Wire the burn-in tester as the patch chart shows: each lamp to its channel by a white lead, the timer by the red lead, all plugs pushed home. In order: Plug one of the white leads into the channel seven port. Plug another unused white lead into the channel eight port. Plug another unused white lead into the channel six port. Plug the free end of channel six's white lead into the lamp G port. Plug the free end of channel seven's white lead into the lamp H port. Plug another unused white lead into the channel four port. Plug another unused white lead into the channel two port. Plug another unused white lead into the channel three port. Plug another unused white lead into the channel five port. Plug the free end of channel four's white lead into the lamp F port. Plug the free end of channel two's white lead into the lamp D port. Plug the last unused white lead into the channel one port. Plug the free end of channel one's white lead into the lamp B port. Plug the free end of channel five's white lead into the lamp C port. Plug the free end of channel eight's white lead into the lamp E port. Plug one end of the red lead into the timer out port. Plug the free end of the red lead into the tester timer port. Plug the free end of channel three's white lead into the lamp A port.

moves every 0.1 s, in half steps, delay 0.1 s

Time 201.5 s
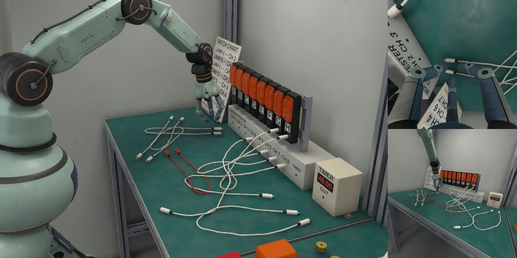C523 R515656626518598504411514544024t500480647i518510647m483510646e454545572

R498526511484448499500
R499522506491474499500
R499514502
R500506500500498500500
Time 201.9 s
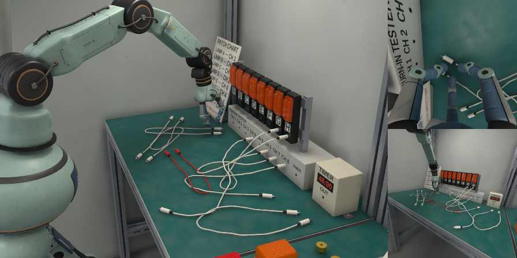C523 R515662629518598499402518504024t500480647i518510647m483510646e454552576

hold
R500500500
hold
hold
R515518502
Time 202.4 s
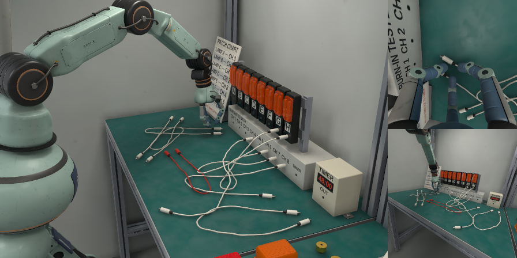C523 R515662629518598499402518504024t500480647i518510647m483510646e454552576

R528534504
R522534502
R507520500
R501508498
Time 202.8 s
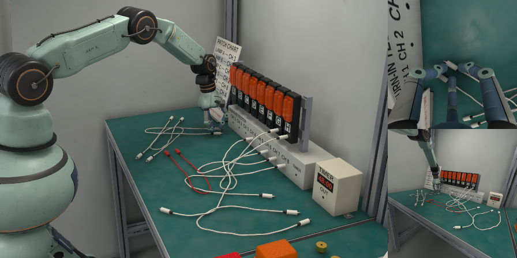C523 R519668629517598499402517504024t500480647i518510647m483510646e456559577

hold
hold
hold
R498508499
R499514497
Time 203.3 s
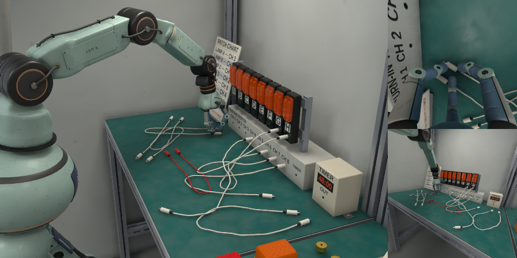C523 R519668629518598499402518504024t500480647i518510647m483510646e456560577

R501516498
R502512501
R503508499
R506506499t500499500
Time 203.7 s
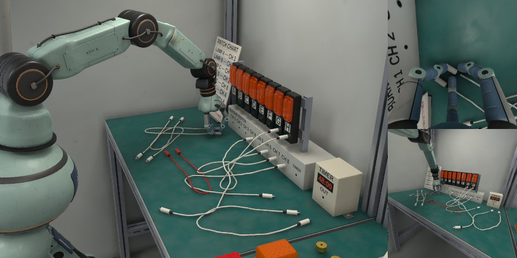C523 R519671629518598499402518504023t500481646i518510647m483510646e457561577

R507508500
R507508500502500501500t500498501
hold
R500506500
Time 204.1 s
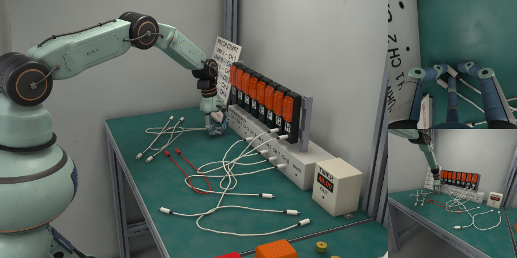C523 R521672629518598500402518504023t500481646i518510647m483510646e457563577

hold
Ri495497500m504498500
hold
Ri495497500m504498500
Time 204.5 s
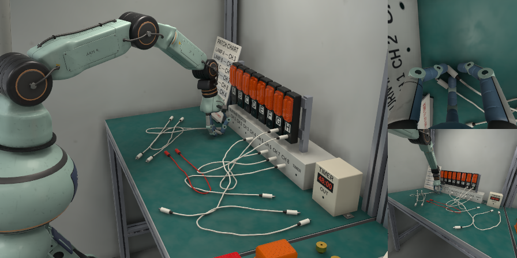C523 R521672629518598500402518504023t500481646i517510647m483509646e457563577

Ri495497500m504498500
Ri495497500m504498500
Ri495497500m501500500
Rt500504499i493496496m507496497
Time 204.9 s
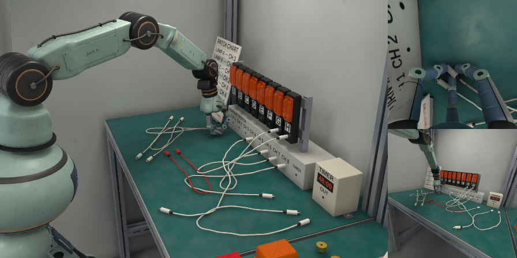C523 R521672629518598500402518504015t500481646i511506648m487507647e457563577

R500506500t500505498i493496495m508496495
hold
hold
Rt500504499i492495495m508495496
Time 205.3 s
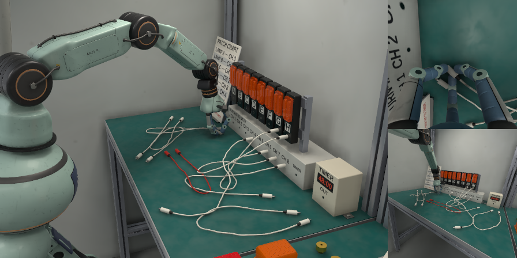C523 R521672629518598500402518504013t500482645i511506647m488507646e457563577

Rt500505498i490495494m509494495
hold
R498494499498500499500t500507497i489494493m511493494
R499474497495500497500t500508497i488494493m512493493
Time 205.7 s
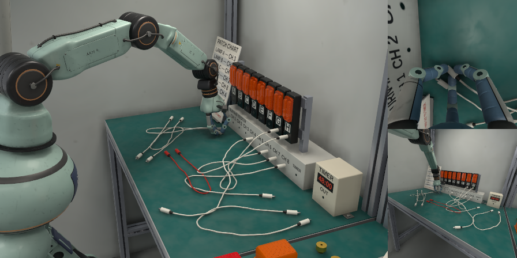C523 R521672629518598500402518504013t500482645i510506646m488507646e457563577

R500464496488500485500t500508497i487494493m513493493
R500466493476498466500i486495493m515494492
R501476491469496455500t500507497i485495492m516493491
R501486494471494449500t500508496i484494491m517493490
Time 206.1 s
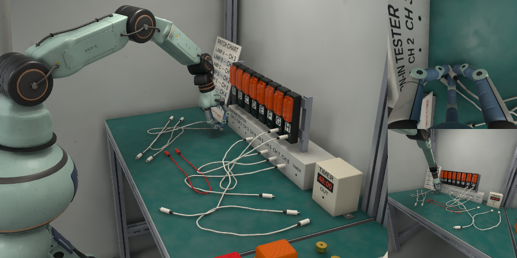C523 R521666627530595491405530501009t500485644i510504645m488505646e454557579

R504494493478490448500t500509496i483494490m518492489
R505500492484486450500i482494489m519491488
R506504490490480451500t500510495i481493488m520491487
R506506490497476456500i480493488m521490487
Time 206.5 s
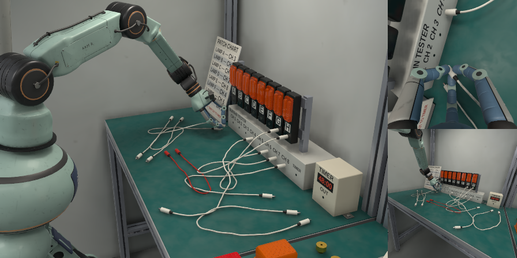C523 R523663625566573481425565486008t500486644i509504645m488505646e446556585

R505508492504472463500t500511495i479492487m522490486
R506510490509470470500t500511494i478492486m523490485
R509512489517468477500t500512494i477492485m524489484
R511512490524468484500t500512493i476492484m525489483
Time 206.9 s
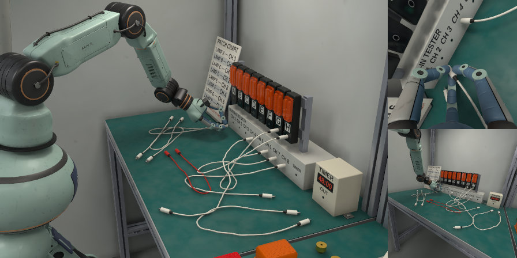C523 R525665623584554500447582476008t500487644i509504645m488505645e448556583

R511514490527470491500t500513493m526488482
R511512493525476497500i475491482m528488480
R509510496521482501500t500513493i474490481m528487479
R508506498513490501500t500514492i473490480m529487478
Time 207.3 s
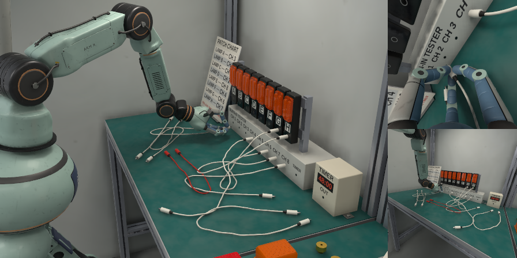C523 R527667622584548525456588482007t500488643i509504645m488505645e454557578

Ri472490479m530486477
Rt500515491i471490478m531486476
R500500500500498500500i470489477m532485475
Rt500515491m533485474
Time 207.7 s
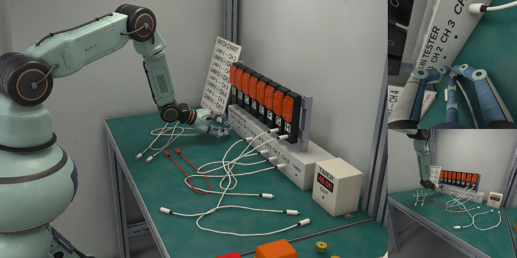C523 R528668622583547529456588485007t500488643i508504645m489506645e455557577

hold
hold
R512500500499502502500i469489476m533485473
R521502501497506505500
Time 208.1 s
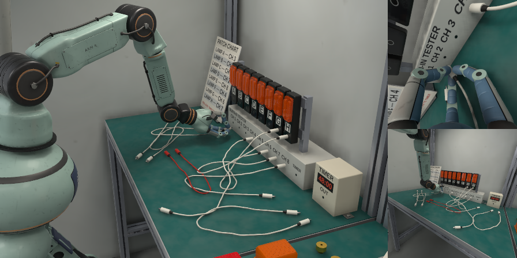C523 R528668622583547530455588484006t500489643i508504645m489506645e456557577

R524502503497506508500
R520500506497506508500
R516498505
R513498506t500514492i469490476
